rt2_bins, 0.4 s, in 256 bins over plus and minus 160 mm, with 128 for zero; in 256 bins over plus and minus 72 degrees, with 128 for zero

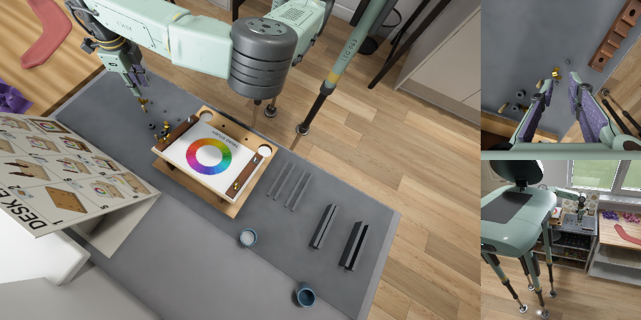R 601 -308 853, 0 0 -100, -88 -47 0, 26. Base. Camera 807 169 1375, -34 -18 -92, -57 82 5

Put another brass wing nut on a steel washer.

0 135 130 121 128 128 166 200 128 128 128
